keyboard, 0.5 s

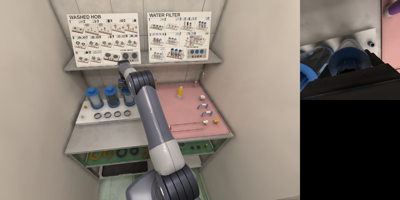R -159 598 679, 0 100 0, 98 0 18, 91. Base. Camera 738, 0 70 71, 100 0 0

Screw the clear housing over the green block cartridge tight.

> e58 x6
